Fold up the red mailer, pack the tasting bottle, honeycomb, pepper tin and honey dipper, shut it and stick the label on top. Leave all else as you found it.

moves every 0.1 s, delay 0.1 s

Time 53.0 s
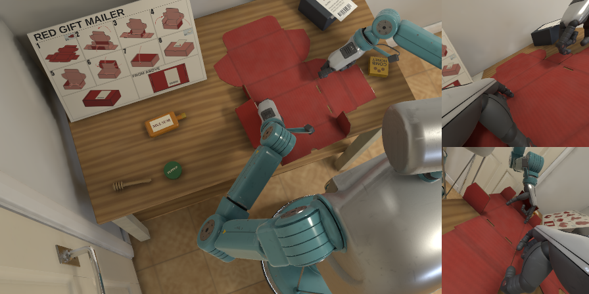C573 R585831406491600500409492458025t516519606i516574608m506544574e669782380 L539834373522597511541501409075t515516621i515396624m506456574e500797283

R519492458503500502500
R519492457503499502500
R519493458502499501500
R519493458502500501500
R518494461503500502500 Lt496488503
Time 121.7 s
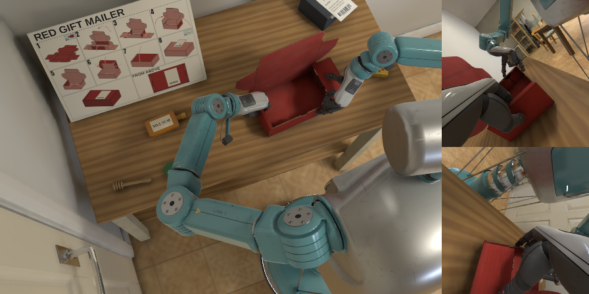C573 R575821385453584526471513405068t510486621i515596626m506544574e671773388 L528826376523596513412526460000t516464623i517444624m506454562e478774296

L502502500496500504500t500494499i500504499
Ri500497500 L502498500497500504500t500495499
L501498501i501504499
Ri500498500 Li500503499m500500501
Lt502494499i501504499
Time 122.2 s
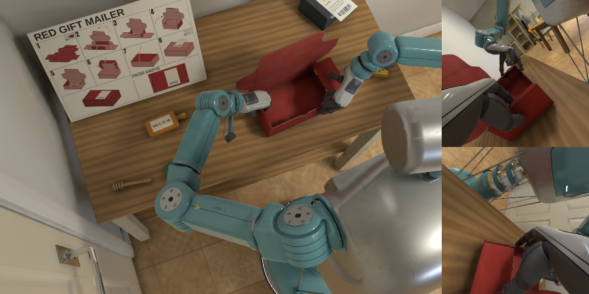C573 R575821385453584526471513405068t510487622i516597626m506544574e671773388 L529825375518598509411520459000t515465624i516444625m506455562e477772297

hold
Lm500500501
Lt502486495i502512495m500501502
Lt503476490i504522490
Ri499497501 Lt504471486i505526486
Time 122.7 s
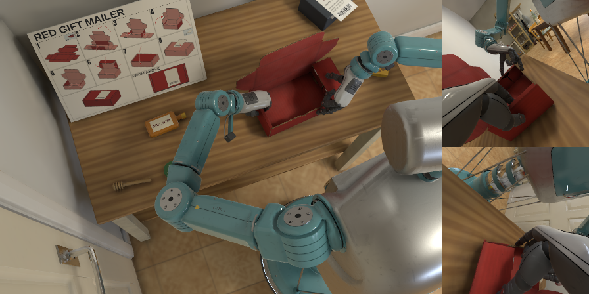C573 R575821385453584527471513405068t510487622i516597626m506544574e671773388 L529825375518598509411520459000t515464624i517445625m506456564e477772297

Ri499496501 Lm500499499
L500499500500500499500t504471487i505526487
L500497500501500497500t504472487
Ri499497500 L500499500501500497500m500500499
Rt509506501 L500505500501500497500
L500509500
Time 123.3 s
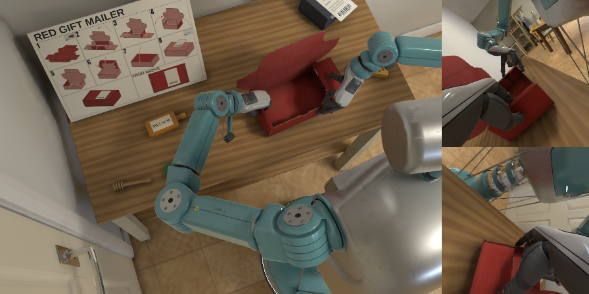C573 R575821386453584526471513405068t510487622i515597626m506544574e671773388 L529824375520597510412522459000t515463624i517445625m507455563e477772296

Ri500497500 L500511500501500498500
L500513500
Ri500497501 L500517500500500498500
Ri500496501 L501518500
Ri500495501 L501518500
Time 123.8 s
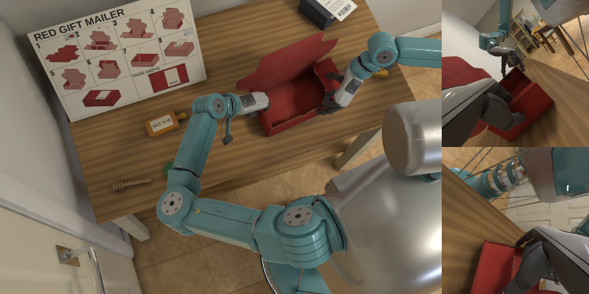C573 R575821385453584527471514405069t510487621i516597625m506544574e671773388 L528826375523596512412526460000t516463624i517445625m506454563e478774295

Rt510506502
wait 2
Lt502474489i504523488
L501518500t502480493i503518492
Ri500495501 L501519500t501484494i502514494
L501518500t501487496i502511496
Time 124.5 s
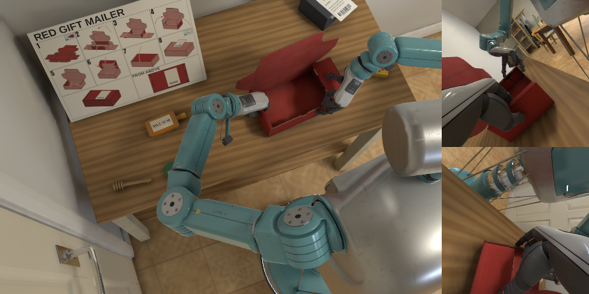C573 R575821385453584526471513405069t510486621i516596626m506544574e671773388 L528826375524596513412527460000t516463624i517445625m506454562e478774295

Rt511506502 L501514500498501502500t501489497i502509497
L501508501497500503500t500490497i501508497
L501503501496500504500t500492498i500507498e498493506
Ri499495501 L501499501497500504500i500506498
L501498501t501493498
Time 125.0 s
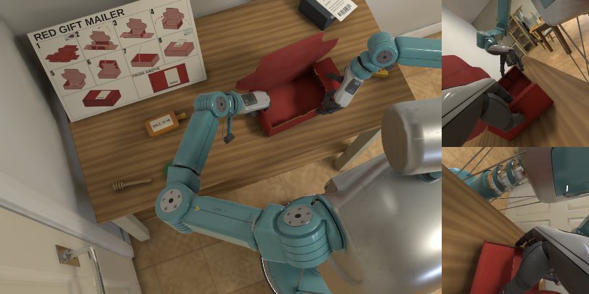C573 R575821385453584526471513405068t510487621i516596626m506544574e671773388 L529825375519598509411521459000t515464624i516444625m507455563e477773297

Ri499494501 Li501505498
Lt501493498
hold
Lm500500501
Ri500495501 Lt502487496i502511496m500500502
Lt503477491i504520491
Lt504470486i505526486m500500501
Li505526486m500500499
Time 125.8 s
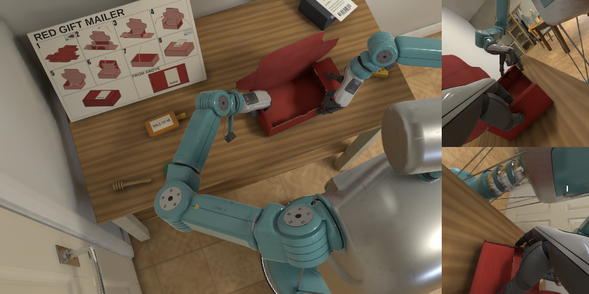C573 R575821385453584526471513405068t510487622i516596626m506544574e671773388 L529825375518598509411520459000t515464624i516445625m507455564e477771297

L500499501500500499500i505526486
Ri499496500 L500497501501500497500
L500498500501500497500m500500499
L500504500501500497500i505527486
L500509500
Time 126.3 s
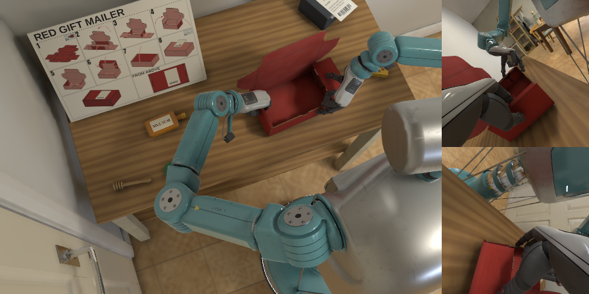C573 R575821385453584526471513405069t511487622i515596626m506544574e671772388 L529824375520597510412523459000t515463624i517445625m507455563e477772297

L500512500500500498500
Rt510506501i500495501 L500513501501500498500
L500517501
Ri500494501 L500519500500500499500
Rt509506502
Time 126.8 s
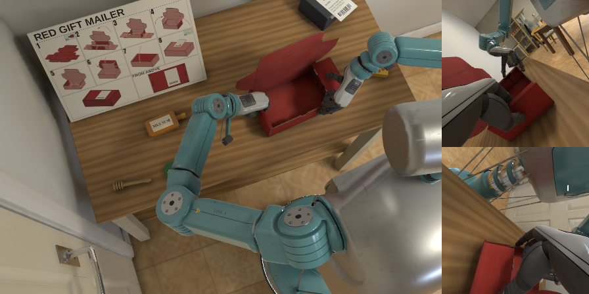C573 R575821385453584527471514405069t510487621i516596626m506544574e671772387 L528826375523596513412526460000t516463623i516445625m507454562e478773296

L500519500
hold
Rt510507502
L501518500498500499500t502477491i504522490m500501500
L501515501500500495500t501491497i502509497m500500501
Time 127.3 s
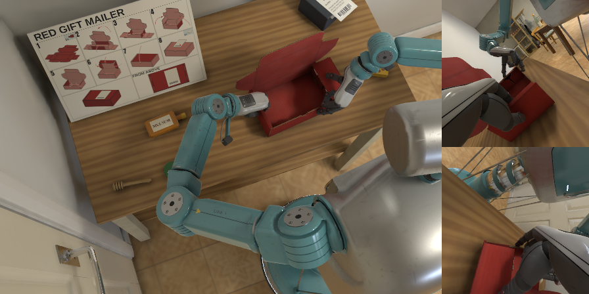C573 R575821385453584526471513405068t509486621i516595626m506544574e671773387 L528826375523596513412527460000t516463623i516445625m507454562e478774295

L500510501503500490500t500501500i500499500
L501505501505500487500t500501500
L501501501505500486500t500501500i499498500m500500499
L502496501505500485500t500501500i499498500
L502493501506500486500t500503500i499495500m500501501
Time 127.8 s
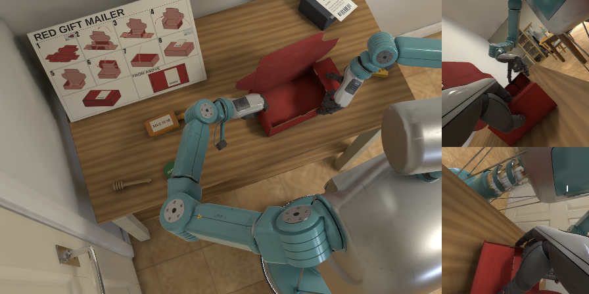C573 R575821385453584526471513405068t510487621i516596626m506544574e671773387 L529825376540590519419544463005t515468624i516442625m507454563e480778292

L501494501504500491500t500506499i499490499m500502504
L501497501502500496500t500505499i499489499m500502508
Li499490500m500501504
L500501501i500497501m500502505
Li500501501m500501504
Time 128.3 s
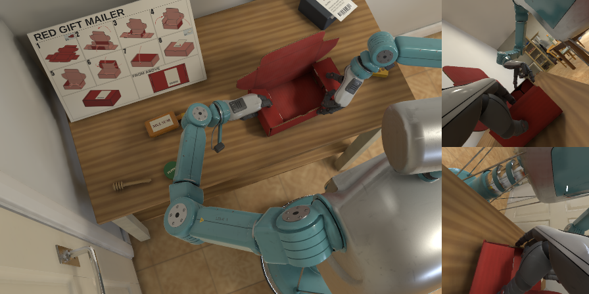C573 R575821385453584526471513405068t510487621i516596626m506544574e671773388 L530823376549584524424555465021t515478624i515429625m507456569e482781291

L500502501499500501500t501496500i501501500m500501505
L501504501498500503500t501491499i501505499m500499501
L501507502497500506500m500499498
L502509502496500508500m500500497
Rt510506502 L503511502495500510500t500494499i500504499m500500497
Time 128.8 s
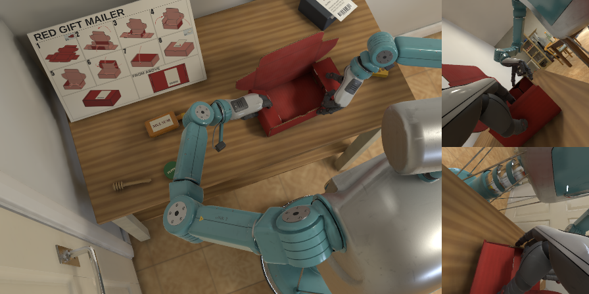C573 R575821385453584526471513405068t510487621i516596626m506544574e671773387 L530824376544587521421549464015t515474624i516432625m507456571e481780291

L503513501496500509500m500500497e497493507
L502515501496500507500m500500498
L502517500497500504500t500497500i500499500m500501499
Ri499494501 L501518500497500502500t500498500i500497501
L501517500498500501500t499503501i499495502m499501506
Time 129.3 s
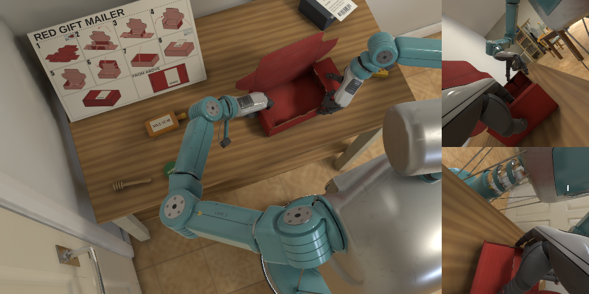C573 R575821385453584526471513405068t510487621i516595626m506544574e671772387 L530826376533593517416537461015t515474624i516435624m507454565e479776294

L500516499i499496501m499502508
Lm499502510
Lm500502511
Lm500501512
L500518499498501499500t500499500m500500512
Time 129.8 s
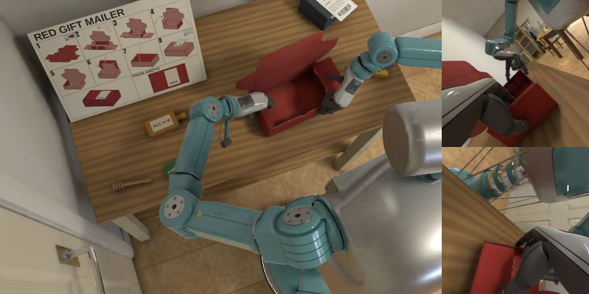C573 R575821385453584526471513405068t510486621i515595626m506544574e671772387 L530826376532593518415537461019t515477625i515430625m506456566e479776294

L500521499498501498500m500499513
L501522500m500500512
L501522500m499500513
Lm499500514
Rt511506501 Lm499499515
Ri500495501 Lm500499516
L502520500495500502500t500496500i500503500m500500512
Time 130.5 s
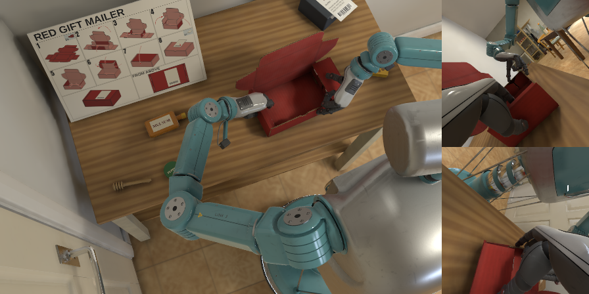C573 R575821385453584526471513405068t510486621i515595626m506544574e671773387 L530825376534592520416539462018t515476625i515430625m506457568e480777293

Rt510506501 L503510501493500507500t500494500i500505500m500500507
L504502501491501510500t500494500m499499505
L504500501492501509500t500494500i500505500
Ri500495501 L502500501495500506500t500500499i500505500
Rt510507502i500495501 L500501500497500504500t500500499i500505500
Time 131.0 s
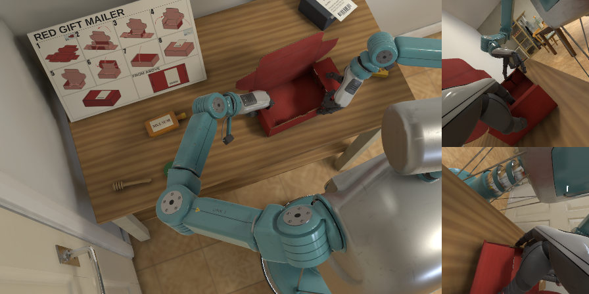C573 R575821385453584526471513405069t510486621i516596626m506544574e671773387 L530825376524596512412527460011t515472625i515435625m506458571e478773296

Ri500495501 L498502499498500503500t500496499i500502500
L498503499498501503500t501484496i502512496m500499500
Ri500496501 L497502499t503474492i504522491m500500498
Rt510507503 L498501499499500500500t504469488i506528487m500500497
L499501500500500497500t504472488i504520490m500500497
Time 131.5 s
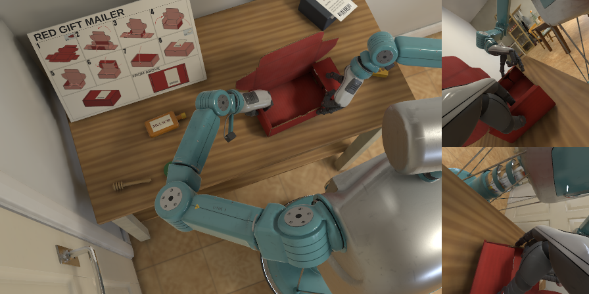C573 R575821385453584526471513405068t510487621i516596626m506544574e671772387 L529825375518598509411521459000t515464623i517445623m506456571e477771297

Ri499496500 L500505500501500497500t504473488i504520490m500500497
Ri499498500 L500511500501500497500m500500497
Rt510508502 L500516500501500497500m500500497
Ri499499500 L500520500i504521490m500500497
Rt510506501 L501520500500500499500
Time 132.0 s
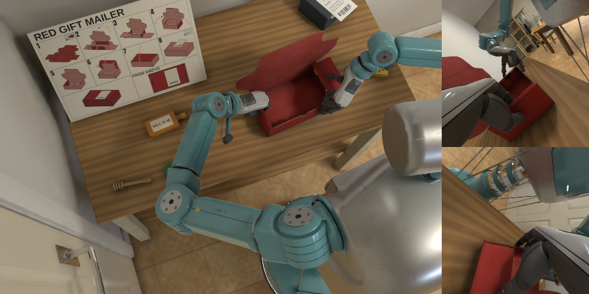C573 R575821385453584526471513405068t510487622i516596626m506544574e671772387 L528825375523597511412526460000t515462623i516445623m506456567e478773296

Li504522489m500500497
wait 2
Lt502479491i503520491m500500498
Rt510506502 L502519500t502485494i502515494
Lt501489496i501511496
L502518500t501491498i501508498
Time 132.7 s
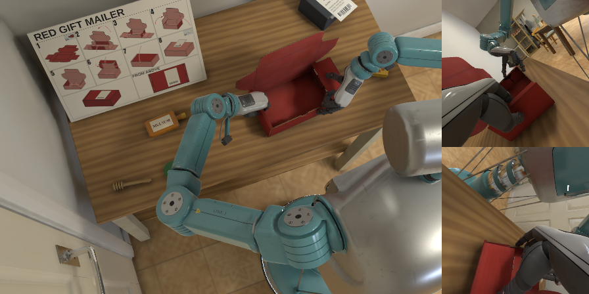C573 R575821385453584527471514405069t510487621i515597626m506544574e671772387 L528826376524596513413527460000t516462622i517444623m506454563e478773296

L502513500497500502500t500493499i500506498
Ri500498501 L502508500497500503500t500495499i500505498
L502503500497500504500t500495499i500503499
L502498500497500504500t500495499e497493505
Lt501496499i501502499
